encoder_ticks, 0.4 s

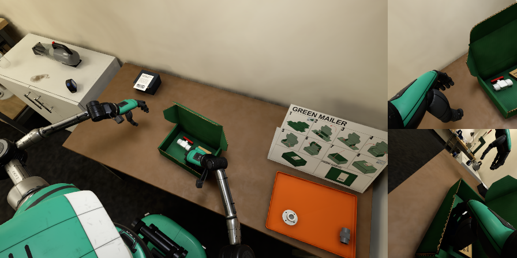R joints 51 23 -53 87 74 -66 -49, 496 33 34, 9 10 -99, -1 100 10, 46, tips 14 17 124, 21 77 126, 3 77 126, -13 70 122, -28 72 109. L joints 55 89 -48 119 72 -47 41, 508 325 195, 12 -21 -97, -99 -3 -12, 63, tips 15 -8 124, 21 -86 125, 4 -86 125, -13 -86 122, -27 -88 109. Torso joints 238. Base. Camera 240 -224 1027, 36 32 -87, 56 -83 -7
2633,2307,1443,3035,2895,1303,1486,46,14,17,124,21,77,126,3,77,126,-13,70,122,-28,72,109,2670,3064,1501,3402,2868,1518,2519,63,15,-8,124,21,-86,125,4,-86,125,-13,-86,122,-27,-88,109,238,0,0,2048

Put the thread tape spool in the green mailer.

2632,2312,1425,3023,2902,1327,1473,47,14,15,124,21,78,126,4,78,126,-13,72,122,-28,73,109,2670,3064,1501,3401,2869,1517,2519,63,15,-8,124,21,-85,125,4,-86,125,-13,-87,122,-27,-87,109,238,0,0,2048
